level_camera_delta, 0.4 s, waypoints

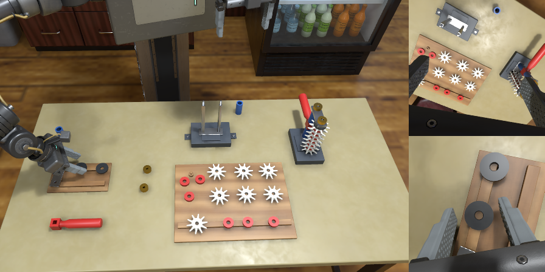R -368 867 549, 44 87 24, 47 0 -88, 51. L 103 499 719, 0 100 0, 96 0 29, 110. Base. Camera 1672, 1 80 60, 100 -2 0

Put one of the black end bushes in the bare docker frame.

R500516500500500500500 L500500500 B500500500
